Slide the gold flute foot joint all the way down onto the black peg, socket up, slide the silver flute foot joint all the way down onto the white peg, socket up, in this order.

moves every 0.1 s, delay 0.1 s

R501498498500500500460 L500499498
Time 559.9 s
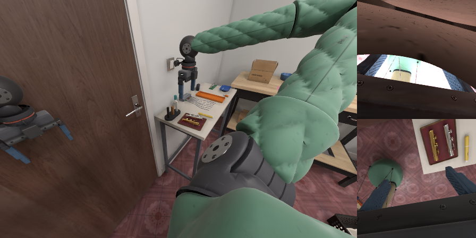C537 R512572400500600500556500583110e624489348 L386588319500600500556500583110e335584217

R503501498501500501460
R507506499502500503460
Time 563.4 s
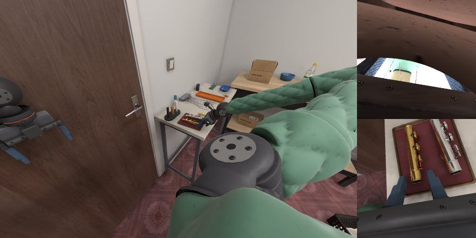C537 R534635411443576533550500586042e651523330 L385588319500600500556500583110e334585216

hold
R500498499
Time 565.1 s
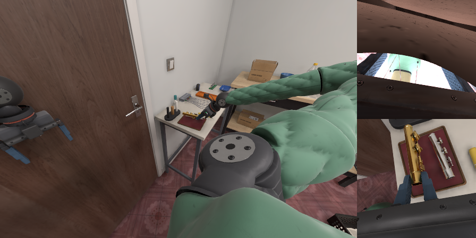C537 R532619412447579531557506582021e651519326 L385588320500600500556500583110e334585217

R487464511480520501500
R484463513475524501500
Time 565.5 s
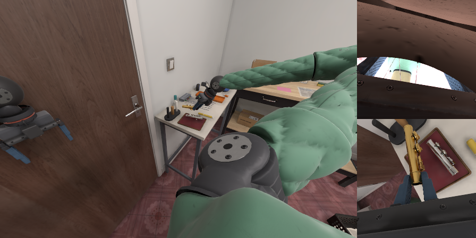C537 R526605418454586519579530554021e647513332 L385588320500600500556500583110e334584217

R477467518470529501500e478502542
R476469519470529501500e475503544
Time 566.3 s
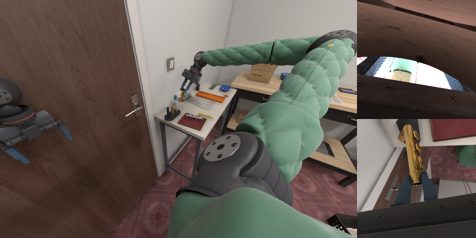C537 R506583435449583478575530441021e629515361 L385588319500600500556500583110e335584216

R480495515477524502500
R483497512480520501500
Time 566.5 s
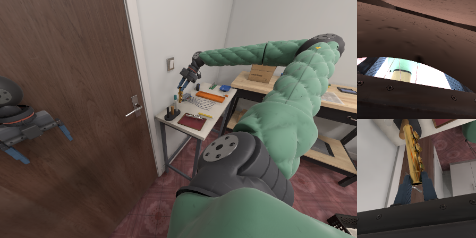C537 R501582439444578473562517423021e625517367 L386588319500600500556500583110e335584216

R487497510485515501500
R491498507490510501500
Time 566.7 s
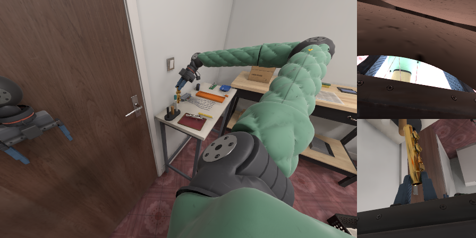C537 R498582442439574470551506414021e622520370 L386588319500600500556500583110e335584216

R494497504494506501500
hold
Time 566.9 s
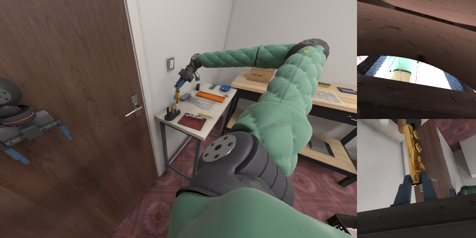C537 R496582443437571469545501411021e621521372 L386588319500600500556500583110e335584216

R500498499500501500500
hold
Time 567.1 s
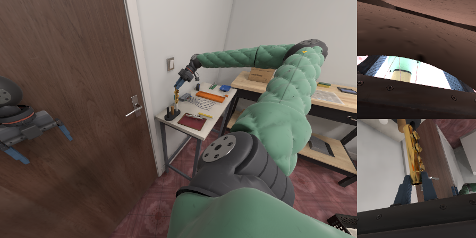C537 R495582444436571469544500410021e620522373 L386588319500600500556500583110e335584216

hold
R494498494
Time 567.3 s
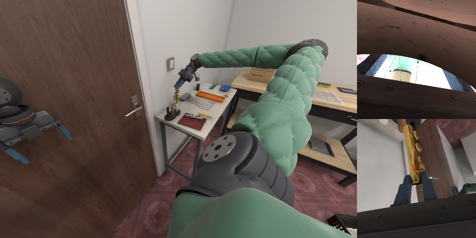C537 R495582444436571469543500410021e621521373 L386588319500600500556500583110e335584216

R487498490
R480498484
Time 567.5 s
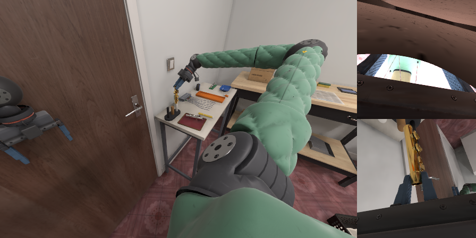C537 R493582442436571469543500410021e620522373 L386588319500600500556500583110e335584216

R476498481
R475499481
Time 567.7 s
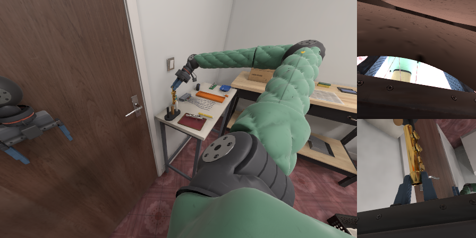C537 R489582439437571469543500410021e620522374 L386588319500600500556500583110e335584216

R478499483
R484500487500500500500
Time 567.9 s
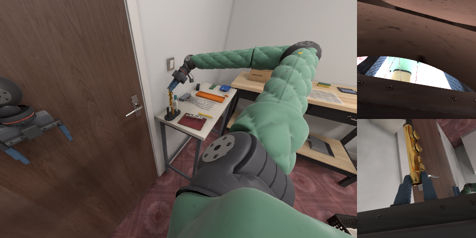C537 R484582436437571469543500410021e619523375 L386588319500600500556500583110e335584216

R490500492
R496502495
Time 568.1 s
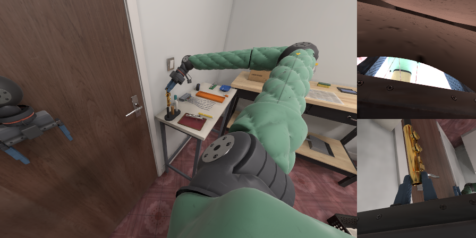C537 R480583434437571469543500410021e618524376 L386588319500600500556500583110e335584216

R499503497
R500504498
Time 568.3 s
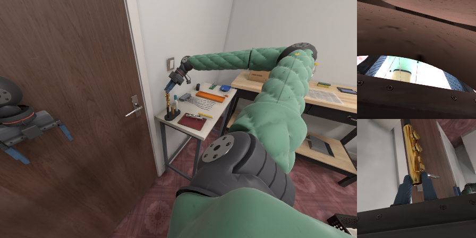C537 R480584433437571469543500410021e617524377 L386588319500600500556500583110e335584216

R500506498
R500508498
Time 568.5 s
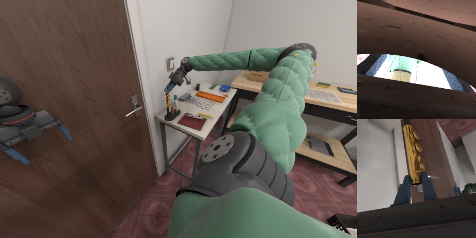C537 R480585433437571469543500410021e617525377 L386588319500600500556500583110e335584216

R501510498
R501514498
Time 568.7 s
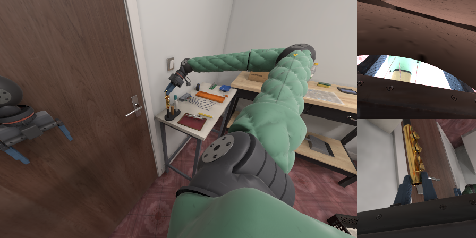C537 R480587433437571469543500410021e617525377 L386588319500600500556500583110e335584216

R500519499
R500522499
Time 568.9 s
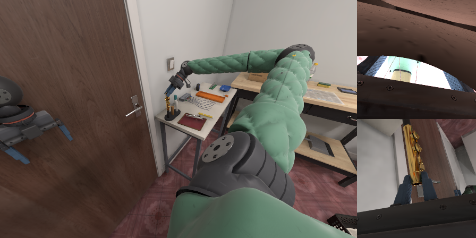C537 R480591433437571469543500410021e617526378 L386588319500600500556500583110e335584216

R501523499
R501522498
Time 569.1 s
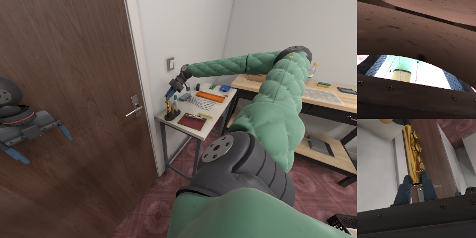C537 R479596433437571469543500410021e616527379 L386588319500600500556500583110e335584216

R501521498
R501517498
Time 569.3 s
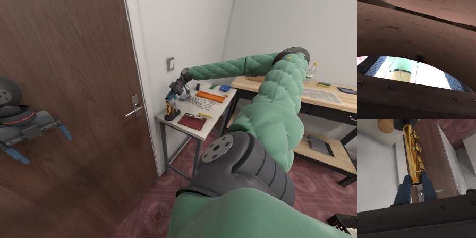C537 R480602433437571469543500410021e616528379 L386588319500600500556500583110e335584216

R501513499
R500507499
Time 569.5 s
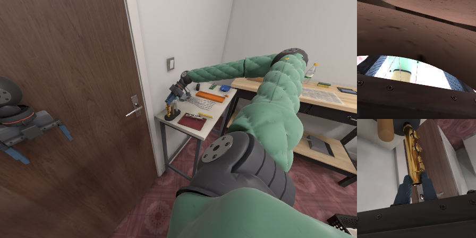C537 R480606433437571469543500410021e615529380 L386588319500600500556500583110e335584216

R500503498
hold
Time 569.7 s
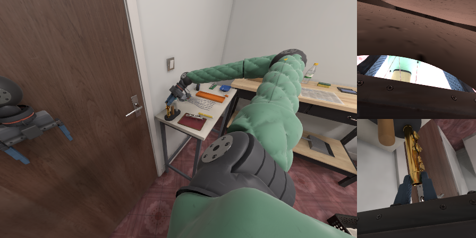C537 R480607433437571469543500410021e615530380 L386588319500600500556500583110e335584216

hold
hold
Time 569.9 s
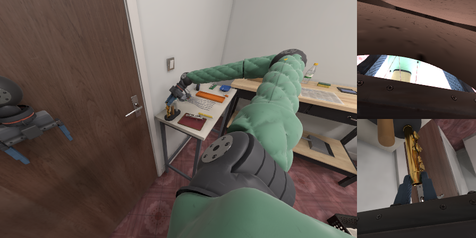C537 R480607433437571469543500410021e615530381 L386588319500600500556500583110e335584216

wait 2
R501499499500500500521
hold
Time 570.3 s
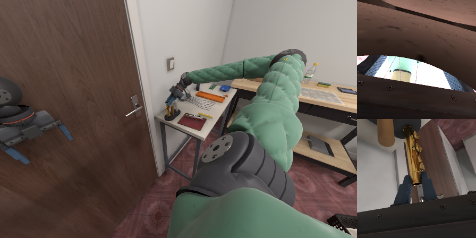C537 R480607433437571469543500410021e615530381 L386588319500600500556500583110e335584216

hold
hold
